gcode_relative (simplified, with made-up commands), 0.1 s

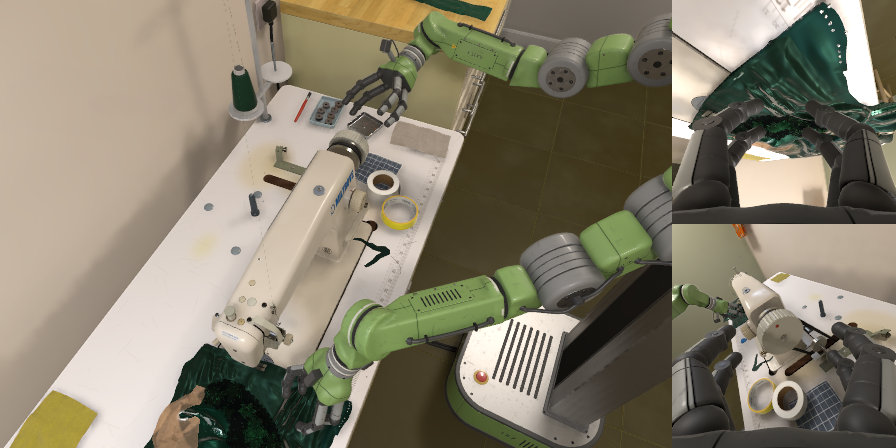R 652 -12 226, 24 91 -33, 86 -36 -36, 107, tips 18 -61 146, 18 61 147, -18 61 147, -18 -61 147. L 492 589 48, 31 42 -86, -81 59 0, 46, tips 18 31 147, 18 -31 147, -18 -31 147, -18 31 147. Camera 324 780 963, 27 -52 -81, -89 -46 0

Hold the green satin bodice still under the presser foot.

T1 G91 G1 X-1.6 Y7.4 Z-3.6 A-6.0 B-5.9 C6.2 S107.2
T2 G91 G1 X0.0 Y0.0 Z0.0 A0.0 B0.0 C0.0 S46.0
